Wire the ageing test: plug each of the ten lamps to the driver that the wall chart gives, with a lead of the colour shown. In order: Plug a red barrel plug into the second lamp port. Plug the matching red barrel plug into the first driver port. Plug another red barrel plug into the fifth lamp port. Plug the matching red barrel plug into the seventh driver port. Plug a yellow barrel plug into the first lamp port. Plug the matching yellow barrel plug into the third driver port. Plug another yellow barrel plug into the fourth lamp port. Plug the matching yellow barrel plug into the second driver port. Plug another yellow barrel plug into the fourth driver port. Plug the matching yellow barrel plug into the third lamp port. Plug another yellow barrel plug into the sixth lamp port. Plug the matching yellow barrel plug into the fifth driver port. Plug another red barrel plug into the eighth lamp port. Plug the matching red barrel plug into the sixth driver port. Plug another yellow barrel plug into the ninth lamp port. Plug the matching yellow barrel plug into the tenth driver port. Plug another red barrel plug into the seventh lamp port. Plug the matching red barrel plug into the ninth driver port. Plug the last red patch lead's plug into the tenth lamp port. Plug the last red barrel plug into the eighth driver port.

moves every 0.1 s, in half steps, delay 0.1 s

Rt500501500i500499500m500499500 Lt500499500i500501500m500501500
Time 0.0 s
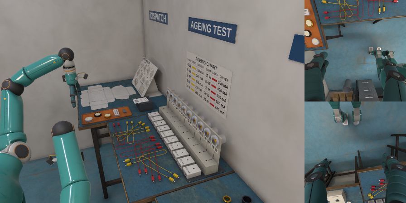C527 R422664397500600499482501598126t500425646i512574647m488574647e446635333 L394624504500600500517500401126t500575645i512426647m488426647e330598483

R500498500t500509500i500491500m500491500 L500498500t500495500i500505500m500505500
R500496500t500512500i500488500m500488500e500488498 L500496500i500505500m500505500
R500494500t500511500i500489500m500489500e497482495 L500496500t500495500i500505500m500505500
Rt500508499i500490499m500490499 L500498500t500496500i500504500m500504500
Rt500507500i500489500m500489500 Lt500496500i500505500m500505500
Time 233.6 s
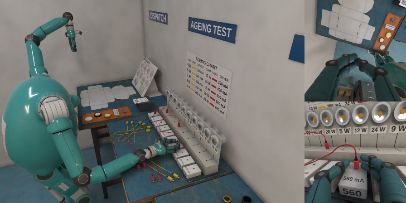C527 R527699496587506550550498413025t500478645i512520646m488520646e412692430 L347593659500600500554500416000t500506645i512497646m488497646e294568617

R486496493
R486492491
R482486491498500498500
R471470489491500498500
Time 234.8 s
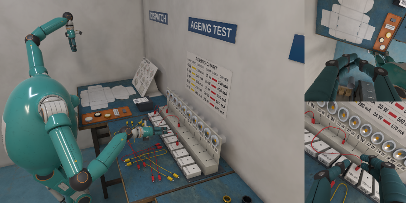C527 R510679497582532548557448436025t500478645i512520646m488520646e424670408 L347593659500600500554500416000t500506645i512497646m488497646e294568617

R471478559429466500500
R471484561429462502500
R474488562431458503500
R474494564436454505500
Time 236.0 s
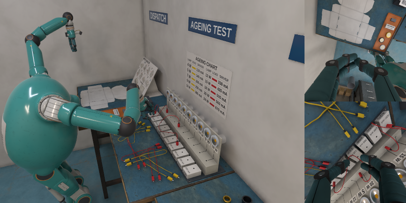C527 R491677539535591521530468590025t500478645i512520646m488520646e467637453 L347593659500600500554500416000t500506645i512497646m488497646e294567617

R483536556467432519500
R483542550471434520500
R486546542477440519500
R492546530485454515500
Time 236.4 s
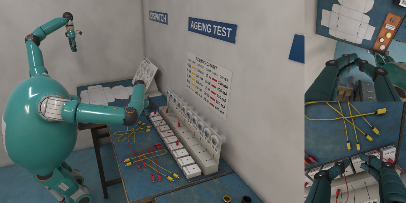C527 R487685550514599508484494599025t500478645i512520646m488520646e467635472 L347593659500600500554500416000t500506645i512497646m488497646e294568617

R496540519490470510500
R498526509495484505500
R499514504
hold
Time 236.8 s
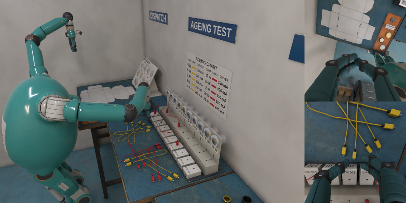C527 R485693555504600502461500592025t500478645i512520646m488520646e466637481 L347593659500600500554500416000t500506645i512497646m488497646e294568617

hold
hold
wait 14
R500502500
R500512500
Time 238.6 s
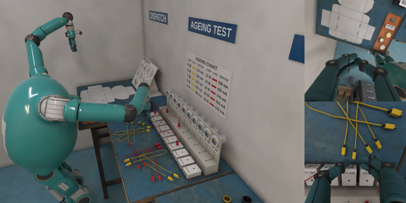C527 R485694555504600502460500592025t500478645i512520646m488520646e465638481 L347593659500600500554500416000t500506645i512497646m488497646e294568617

R500524500
R500538502500502500500
R500546502498504498500
R500542500
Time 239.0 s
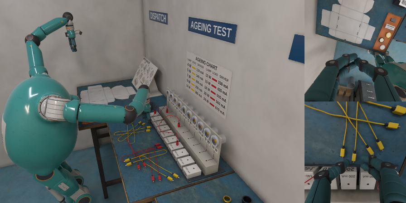C527 R485699555504600502461500592025t500478645i512520646m488520646e465640481 L347593659500600500554500416000t500506645i512497646m488497646e294568617

R500530500
R500524500
R500520500
R500514500
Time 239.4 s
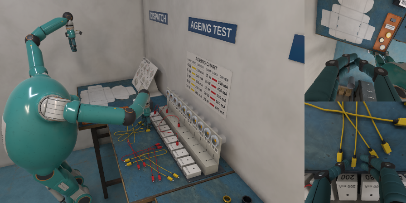C527 R485706555505600500462501592025t500478645i512520646m488520646e463643482 L347593659500600500554500416000t500506645i512497646m488497646e294568617

R500508500
hold
Rt500504499i500499500m500497499
Rt500507498i500496499m500495498
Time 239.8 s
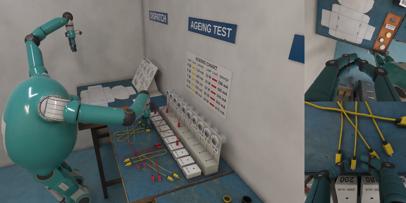C527 R485708555505600501462501592025t500478645i512519646m488520646e463644483 L347593659500600500554500416000t500506645i512497646m488497646e294567617

Rt500508498m500494499
R502506498
Rt500495502i500502502m500504502
Ri500503502
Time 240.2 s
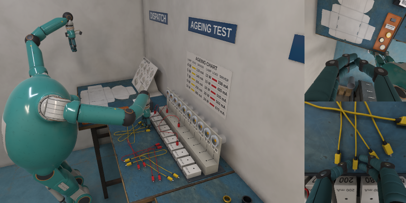C527 R485708555504600501462501592014t500485643i512517645m488515645e463644483 L347593659500600500554500416000t500506645i512497646m488497646e294568617

Ri500504503
Rt500495501i500504502
Rt500495501i500504502m500502500
Ri500505502
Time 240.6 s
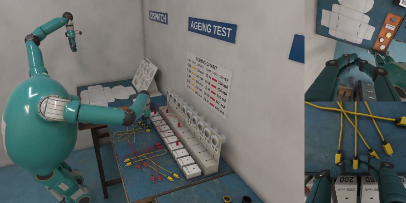C527 R485708555504600501462501592021t500480645i512518646m488519647e463644483 L347593659500600500554500416000t500506645i512497646m488497646e294568617

Rt500496501
Ri500506502
Ri500506503
Rt500506501i500498501m500492500
R501506496t500510501i500497501m500490500
R501508494t500508500i500496500m500495500
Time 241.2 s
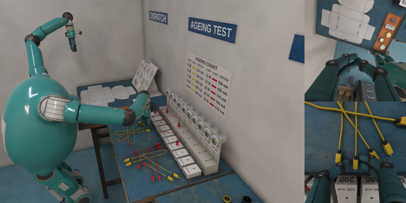C527 R485707555505600501462501592021t500480646i512518647m488517647e463644483 L347593659500600500554500416000t500506645i512497646m488497646e294568617

R503508493t500507500i500495500m500495500
R501508494t500504499i500495500
Ri500495500
Rt500503499i500499500m500498499
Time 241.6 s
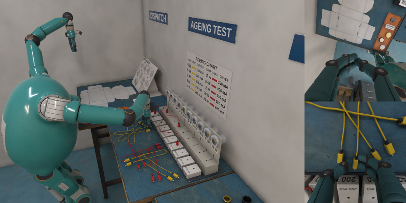C527 R486707554505600501462501592009t500487646i512514647m488513647e463644482 L347593659500600500554500416000t500506645i512497646m488497646e294568617

Rt500507497i500497498m500494497
R500506498t500511495i500494497m500491496
R500502498t500511495i500493497
R500494498m500491497
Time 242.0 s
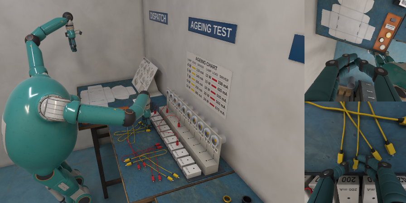C527 R486708554505600501462501592006t500489645i512513646m488512646e463644482 L347593659500600500554500416000t500506645i512497646m488497646e294568617

R500486500t500511496i500493498
R500480500
R498480500m500491496
R496472503502500500500t500511495m500490496
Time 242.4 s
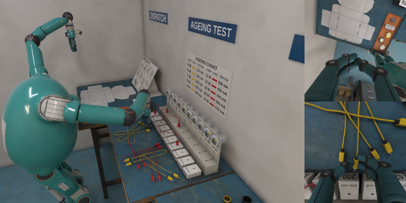C527 R485705554505600501462501592006t500490645i512513646m488512647e464643481 L347593659500600500554500416000t500506645i512497646m488497646e294568617

R493456505504500499500
R487436509508500498500t500510496m500491497
R479416516516498497500t500509496e512466479
R471406520522498498500
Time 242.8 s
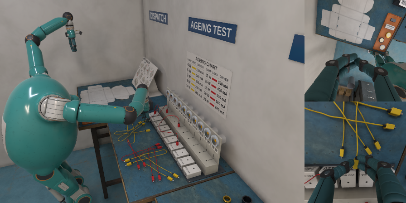C527 R484696555506600504462498592006t500490645i512513646m488512647e465640480 L347593659500600500554500416000t500506645i512497646m488497646e294568617

R466402523528500496500i500494498
R464404525532500496500
R467402527534498495500m500492497
R470400524534498495500
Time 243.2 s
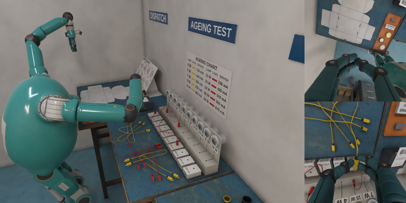C527 R476672562509596527461479589006t500490645i512513646m488512647e468633474 L347593659500600500554500416000t500506645i512497646m488497646e294567617

R474398522531498494500t500508497
R477398519531498494500
R482398514534498495500
R486396511534498495500
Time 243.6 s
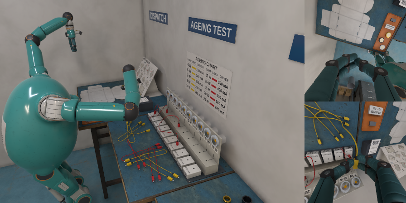C527 R471650567513586549458460581006t500489645i512513646m488512647e469629470 L347593659500600500554500416000t500506645i512497646m488497646e294567617

R489394508532498496500i500495498
R491394506532498496500
R495394503533498493500t500508497
R496396503533498493500
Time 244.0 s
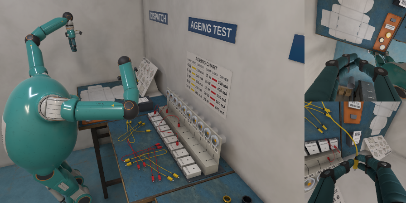C527 R469626569515571569456443569006t500489645i512513646m488512647e469624466 L347593659500600500554500416000t500506645i512497646m488497646e294567617

R498394500533498493500e501478485
R498394500533498493500
R500394500534498495500t500507497m500493497
R502396500534498495500
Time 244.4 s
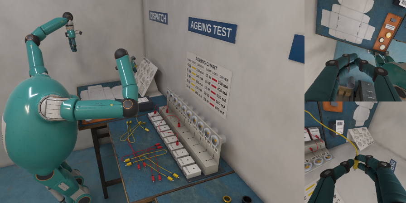C527 R469602570517551584452430552006t500489645i512513646m488512647e470620464 L347593659500600500554500416000t500506645i512497646m488497646e294568617

R502394498533498493500
R500394498533498493500
R500394498534498495500
R502400498532498496500
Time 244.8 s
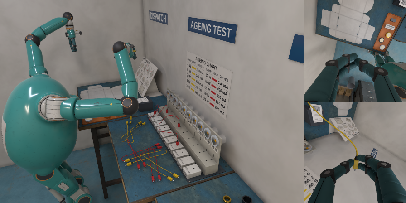C527 R469582570517531593448422536006t500489645i512513646m488512647e470617464 L347593659500600500554500416000t500506645i512497646m488497646e294568617

R500408500526500495500
R500422500520500496500
R500434500514500497500
R502448498
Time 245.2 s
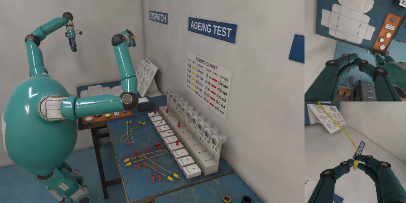C527 R469561570517512598446418520006t500489645i512513646m488512647e469612468 L347593659500600500554500416000t500506645i512497646m488497646e294567617

R500460498502500500500
R498472500
R500482502502500500500
R500490500
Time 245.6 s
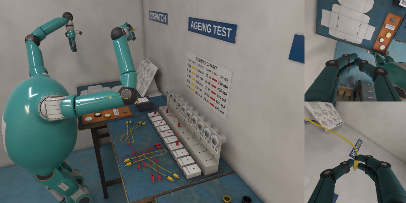C527 R469552570517509598445418517006t500489645i512513646m488512647e469607470 L347593659500600500554500416000t500506645i512497646m488497646e294567617

hold
R500498500
hold
hold
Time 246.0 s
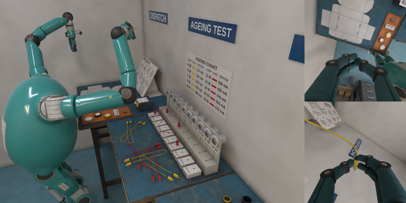C527 R469551570517509598445418517006t500489645i512513646m488512647e469606470 L347593659500600500554500416000t500506645i512497646m488497646e294568617

hold
hold
hold
hold
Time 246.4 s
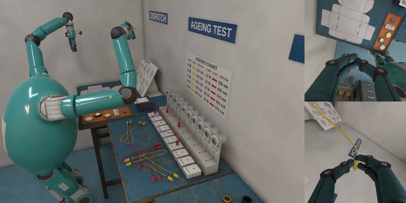C527 R469551570517509598445418517006t500489645i512513646m488512647e469606471 L347593659500600500554500416000t500506645i512497646m488497646e294568617

hold
hold
hold
hold
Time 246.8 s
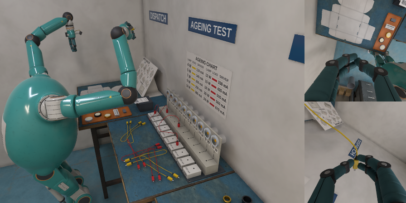C527 R469551570517509598445418517006t500489645i512513646m488512647e469606471 L347593659500600500554500416000t500506645i512497646m488497646e294568617

hold
hold
hold
hold
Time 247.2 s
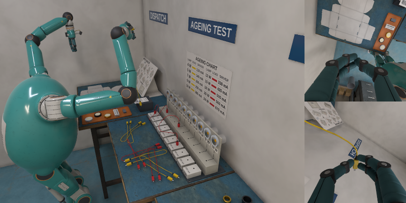C527 R469551570517509598445418517006t500489645i512513646m488512647e469606471 L347593659500600500554500416000t500506645i512497646m488497646e294568617

hold
hold
hold
hold
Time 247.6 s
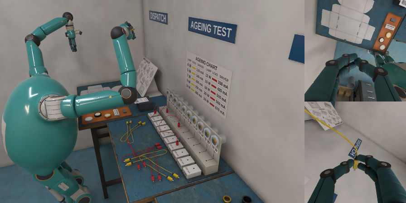C527 R469551570517509598445418517006t500489645i512513646m488512647e469606471 L347593659500600500554500416000t500506645i512497646m488497646e294568617

hold
hold
hold
hold
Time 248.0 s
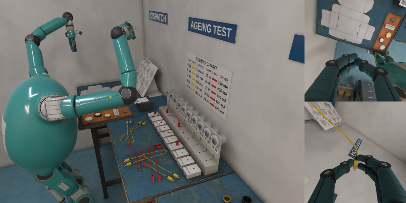C527 R469551570517509598445418517006t500489645i512513646m488512647e469606471 L347593659500600500554500416000t500506645i512497646m488497646e294568617

hold
hold
hold
hold
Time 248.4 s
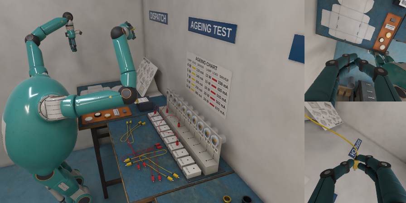C527 R469551570517509598445418517006t500489645i512513646m488512647e469606471 L347593659500600500554500416000t500506645i512497646m488497646e294568617

hold
hold
hold
hold
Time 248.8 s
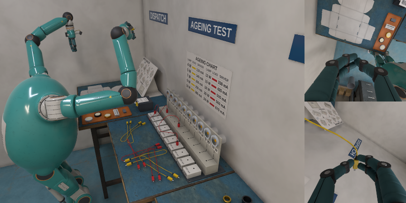C527 R469551570517509598445418517006t500489645i512513646m488512647e469606471 L347593659500600500554500416000t500506645i512497646m488497646e294568617

hold
hold
hold
hold
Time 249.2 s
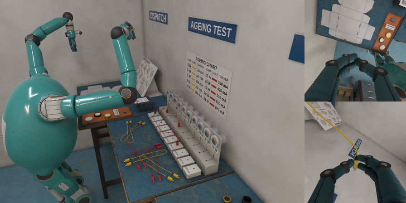C527 R469551570517509598445418517006t500489645i512513646m488512647e469606471 L347593659500600500554500416000t500506645i512497646m488497646e294568617

hold
hold
hold
hold
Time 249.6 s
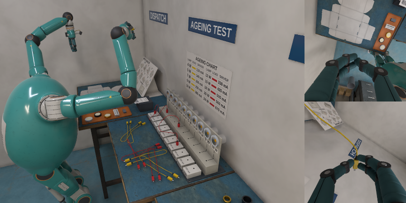C527 R469551570517509598445418517006t500489645i512513646m488512647e469606471 L347593659500600500554500416000t500506645i512497646m488497646e294568617

hold
hold
hold
hold
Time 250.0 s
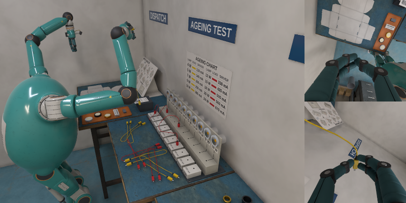C527 R469551570517509598445418517006t500489645i512513646m488512647e469606471 L347593659500600500554500416000t500506645i512497646m488497646e294568617

hold
hold
hold
hold
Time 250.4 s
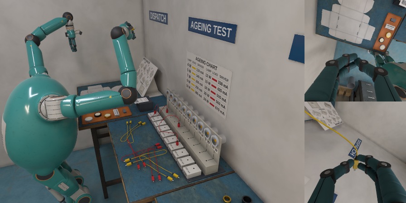C527 R469551570517509598445418517006t500489645i512513646m488512647e469606471 L347593659500600500554500416000t500506645i512497646m488497646e294568617

hold
hold
hold
hold
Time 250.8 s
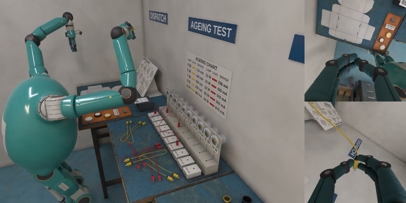C527 R469551570517509598445418517006t500489645i512513646m488512647e469606471 L347593659500600500554500416000t500506645i512497646m488497646e294568617

hold
hold
hold
hold
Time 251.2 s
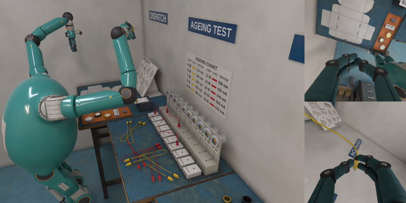C527 R469551570517509598445418517006t500489645i512513646m488512647e469606471 L347593659500600500554500416000t500506645i512497646m488497646e294568617

hold
hold
hold
hold
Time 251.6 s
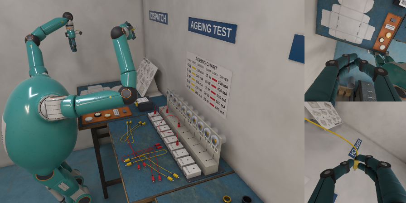C527 R469551570517509598445418517006t500489645i512513646m488512647e469606471 L347593659500600500554500416000t500506645i512497646m488497646e294568617

hold
hold
hold
hold
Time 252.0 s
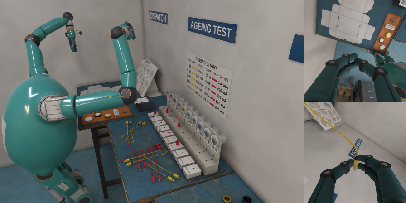C527 R469551570517509598445418517006t500489645i512513646m488512647e469606471 L347593659500600500554500416000t500506645i512497646m488497646e294568617

hold
hold
hold
hold
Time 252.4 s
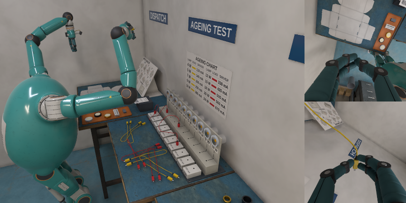C527 R469551570517509598445418517006t500489645i512513646m488512647e469606471 L347593659500600500554500416000t500506645i512497646m488497646e294568617

hold
hold
hold
hold
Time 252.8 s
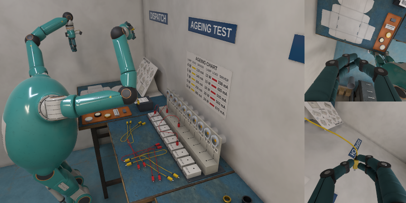C527 R469551570517509598445418517006t500489645i512513646m488512647e469606471 L347593659500600500554500416000t500506645i512497646m488497646e294568617

hold
hold
hold
hold
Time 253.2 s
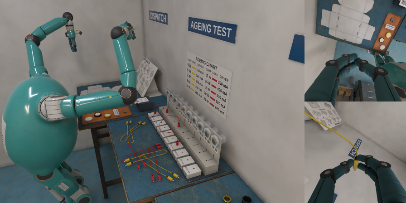C527 R469551570517509598445418517006t500489645i512513646m488512647e469606471 L347593659500600500554500416000t500506645i512497646m488497646e294568617

hold
hold
hold
hold
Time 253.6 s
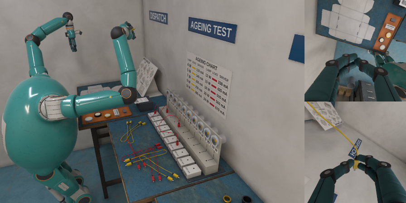C527 R469551570517509598445418517006t500489645i512513646m488512647e469606471 L347593659500600500554500416000t500506645i512497646m488497646e294568617

hold
hold
hold
hold
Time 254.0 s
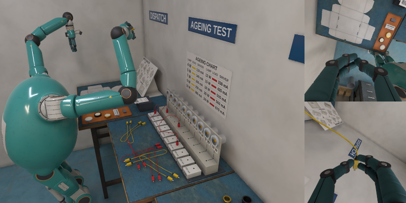C527 R469551570517509598445418517006t500489645i512513646m488512647e469606471 L347593659500600500554500416000t500506645i512497646m488497646e294568617

hold
hold
hold
hold
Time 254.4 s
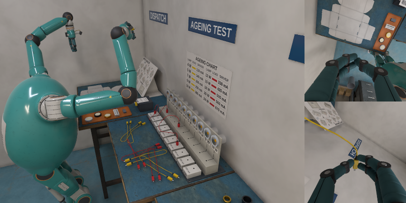C527 R469551570517509598445418517006t500489645i512513646m488512647e469606471 L347593659500600500554500416000t500506645i512497646m488497646e294568617

hold
hold
hold
hold
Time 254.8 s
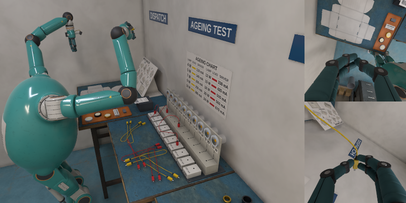C527 R469551570517509598445418517006t500489645i512513646m488512647e469606471 L347593659500600500554500416000t500506645i512497646m488497646e294568617

hold
hold
hold
hold
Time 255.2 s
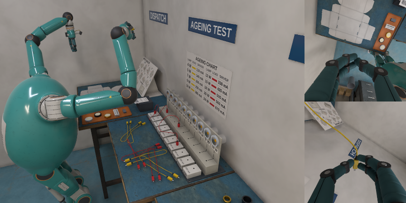C527 R469551570517509598445418517006t500489645i512513646m488512647e469606471 L347593659500600500554500416000t500506645i512497646m488497646e294568617

hold
hold
hold
hold
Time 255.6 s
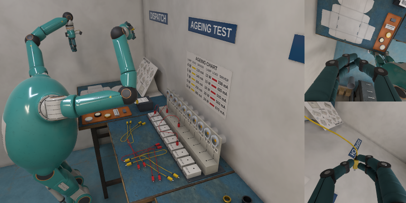C527 R469551570517509598445418517006t500489645i512513646m488512647e469606471 L347593659500600500554500416000t500506645i512497646m488497646e294568617

hold
hold
hold
hold
